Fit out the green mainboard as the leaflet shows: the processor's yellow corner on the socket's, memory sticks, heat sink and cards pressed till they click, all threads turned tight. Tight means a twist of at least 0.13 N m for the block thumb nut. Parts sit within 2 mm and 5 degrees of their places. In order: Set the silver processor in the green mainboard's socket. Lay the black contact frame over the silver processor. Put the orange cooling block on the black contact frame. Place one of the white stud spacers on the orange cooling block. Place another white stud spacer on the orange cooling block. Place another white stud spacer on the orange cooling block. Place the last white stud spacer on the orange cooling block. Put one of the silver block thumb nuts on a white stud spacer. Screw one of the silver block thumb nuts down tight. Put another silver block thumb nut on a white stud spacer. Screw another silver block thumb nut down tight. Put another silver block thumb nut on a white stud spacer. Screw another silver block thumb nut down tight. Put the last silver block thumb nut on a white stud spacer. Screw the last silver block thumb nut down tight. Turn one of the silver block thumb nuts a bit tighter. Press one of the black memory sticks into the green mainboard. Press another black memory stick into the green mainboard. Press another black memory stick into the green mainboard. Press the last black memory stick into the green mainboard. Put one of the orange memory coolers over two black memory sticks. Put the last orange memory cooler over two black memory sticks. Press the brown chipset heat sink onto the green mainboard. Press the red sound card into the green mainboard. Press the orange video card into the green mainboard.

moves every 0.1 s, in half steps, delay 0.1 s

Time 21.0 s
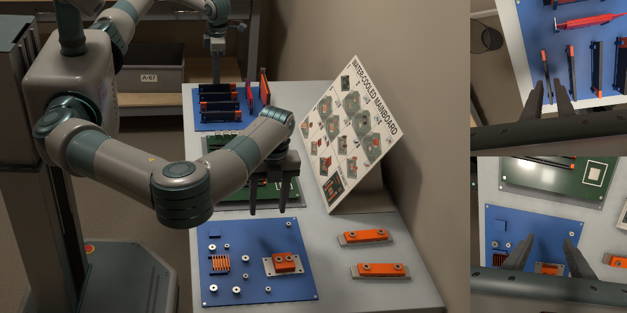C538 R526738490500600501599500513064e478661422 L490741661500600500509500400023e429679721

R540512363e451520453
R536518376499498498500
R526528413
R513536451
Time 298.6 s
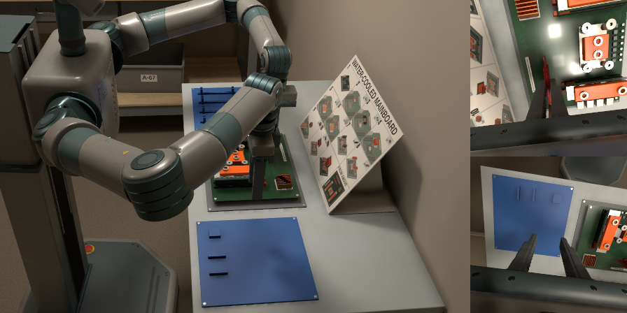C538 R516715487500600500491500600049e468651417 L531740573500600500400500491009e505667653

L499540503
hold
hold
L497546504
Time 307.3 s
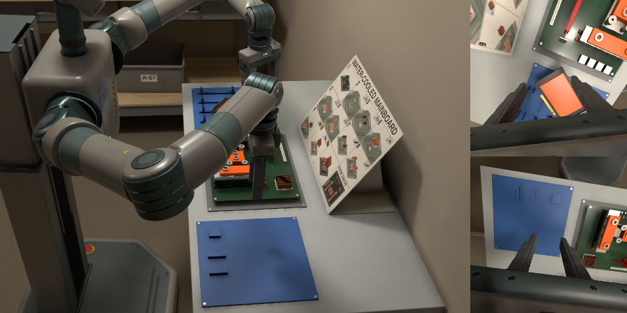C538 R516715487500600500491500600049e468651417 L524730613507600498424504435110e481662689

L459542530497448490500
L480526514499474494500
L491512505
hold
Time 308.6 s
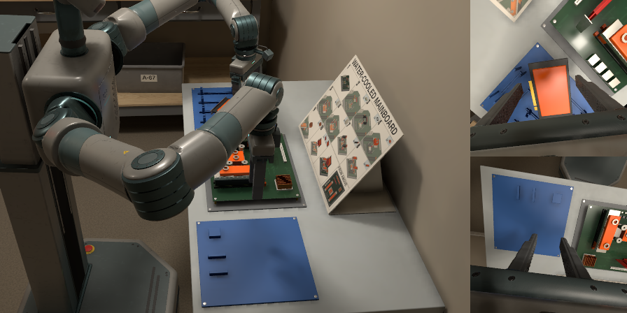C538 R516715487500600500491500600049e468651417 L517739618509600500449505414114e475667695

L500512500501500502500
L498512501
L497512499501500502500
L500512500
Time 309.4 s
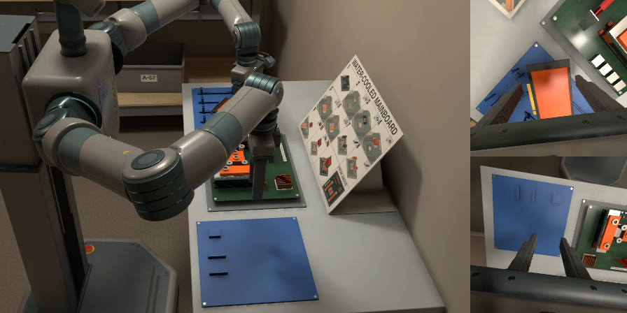C538 R516715487500600500491500600049e468651417 L518744618508600501449505414114e477669695

L498514501
L498514501
L500512500
L500512500
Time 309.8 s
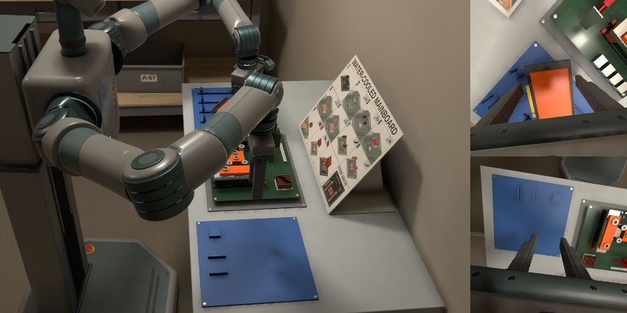C538 R516715487500600500491500600049e468651417 L518747619508600501449505414114e477671695

L500510500
hold
hold
hold
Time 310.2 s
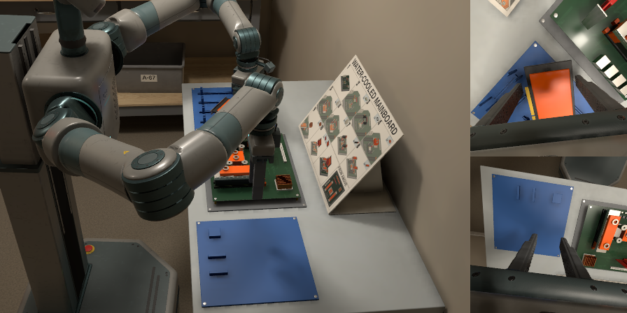C538 R516715487500600500491500600049e468651417 L518749619508600501449505414114e478672694

L497498499500500500472
hold
hold
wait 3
L498474501e499484498
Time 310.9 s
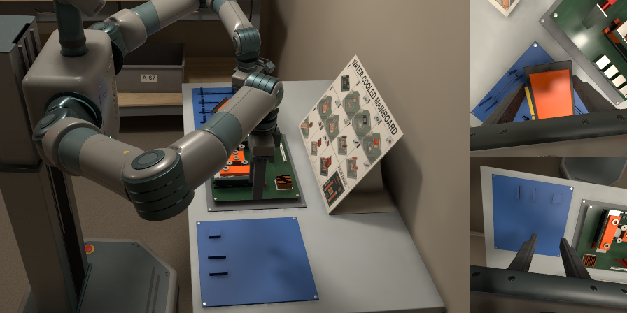C538 R516715487500600500491500600049e468651417 L518749618508600501449505414099e478672694

L498446501e496470497
L499408498e492452497
R496496502502500499485 L497382495498498501500e492444493
R497484521512500501500 L497372477492492506500e499444485
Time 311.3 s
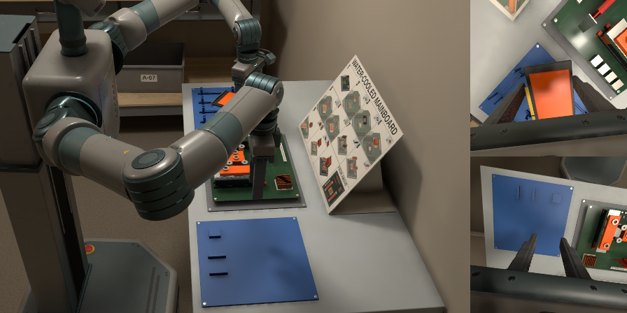C538 R516715487500600500491500600044e468651417 L518739619508600501449505414099e477668695

R497470547521500503500 L499380453483484511500e507452478
R497454578536500504500 L500408417467474519500e520472472
R497440600547500503500 L503434386454464523500e527496473
R496430616554500504500 L505452368446458525500e528514479
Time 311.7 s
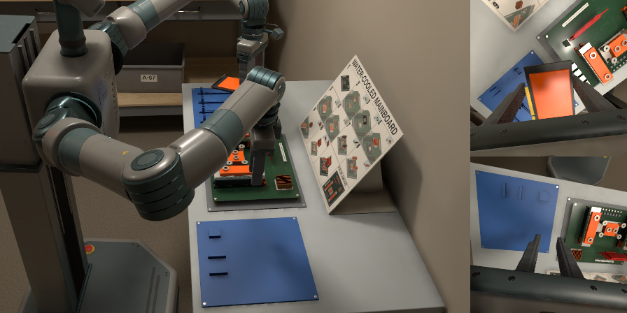C538 R516710496499599514491486599034e468651418 L518720609501599489459490409099e477659692

R493426620556500505500 L507458360440454524500e524528486
R494424622558500504500 L509460359437454518500e517534494
R494424622558500504500 L512462360436454515500e509540504
R494434622556500505500 L514468363439456508500e512542501
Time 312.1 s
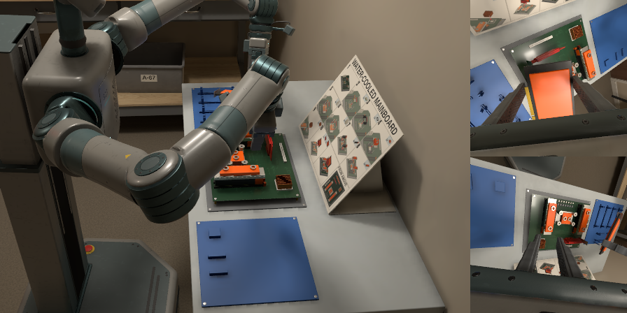C538 R516697517496589546492454588034e470653418 L520713584496589454488454412099e481662689

R493454623550500506500 L514478372446462505500e517540494
R493492615538500503500 L509500399462474501500e521532485
R492526605523500502500 L505516430e522522482
R491542581512500501500 L502518463491496500500e517514485
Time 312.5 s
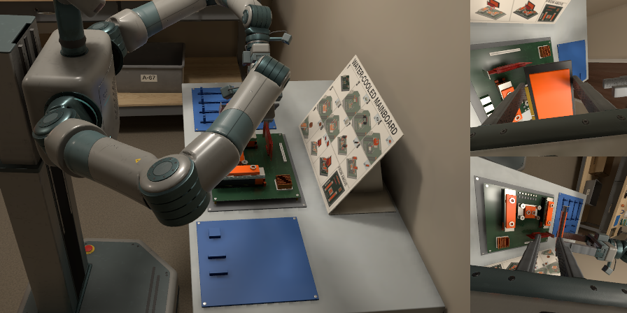C538 R515691538494573568493432573034e474657420 L522711564506573431506431428099e483668688

R490540556
R493524530
R495512512502500499500
hold
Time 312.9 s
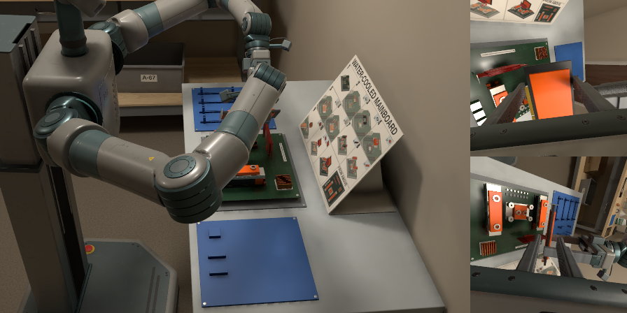C538 R514697548494571570493430571034e480659425 L523713561506571430507430429099e485669686

hold
hold
hold
L497496499498500501500
R496500502
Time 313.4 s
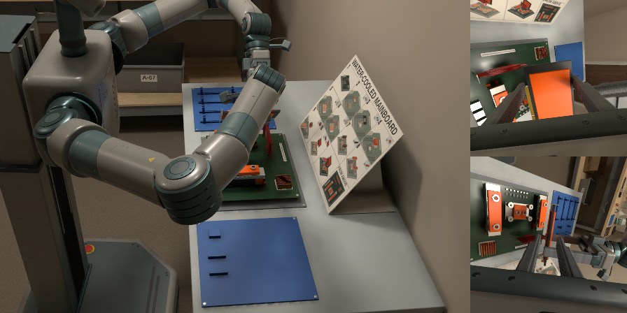C538 R514698548494571571493429570034e480660425 L523713561506571430507430429099e485669686

R496502506
R497506508
R496506511 L496498502
R496508511502500499500
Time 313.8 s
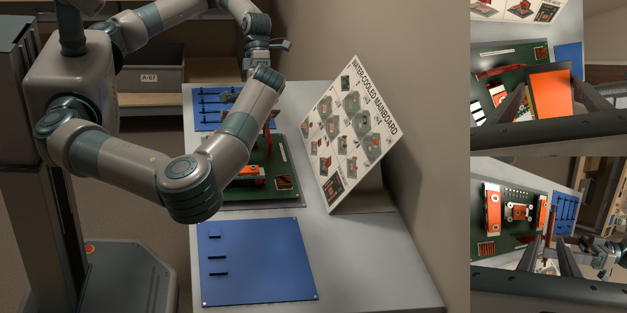C538 R514698548494571571493429570034e480660425 L523713560506571429507429430099e485669686

R496508511
R496508511
R496508511
R496508511
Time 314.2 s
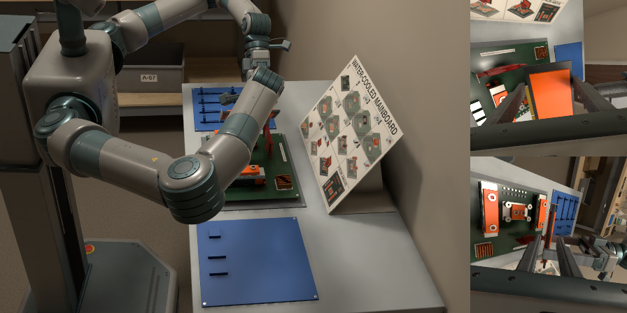C538 R514700550494570571493429570034e481661426 L523713561506571429507429430099e485669686

R496508511
R496508511
R496508511
R496508511
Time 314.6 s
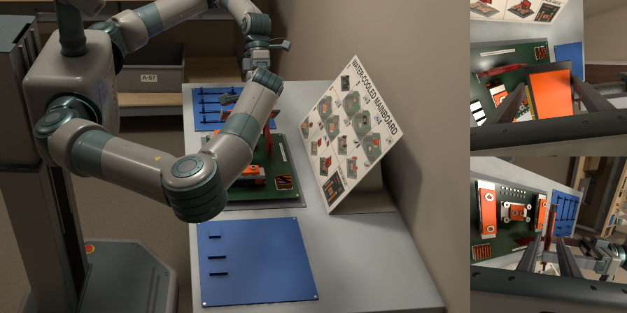C538 R514702552494570571493429570034e483661427 L523713561506571429507429430099e485669686

R496508509
R496508509
R496508509
R496508511
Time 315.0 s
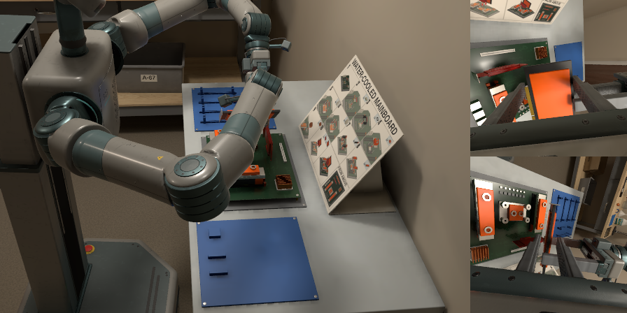C538 R514704554494570571493429570034e484662428 L523713561506571429507429430099e485669686

R498508510
R498508510
R498508510
R496506509e506498508
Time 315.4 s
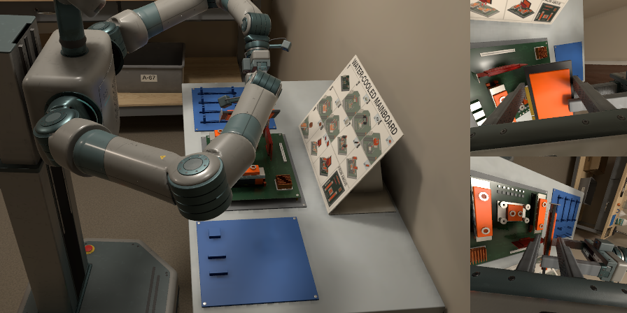C538 R514705556494570571493429570034e485662429 L523713561506571429507429430099e485669686

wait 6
R499498498
hold
hold
hold
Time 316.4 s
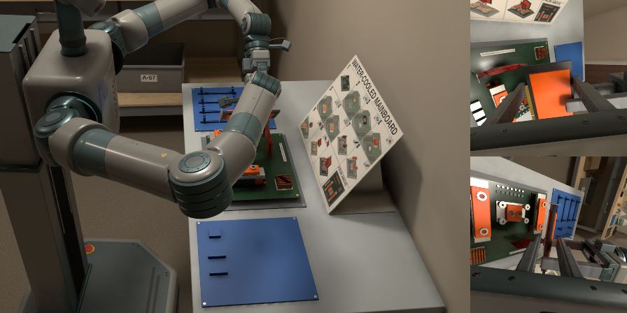C538 R514706557494570571493429570034e485662430 L523713561506571429507429430099e485669686

R497500499500500500466
hold
hold
hold
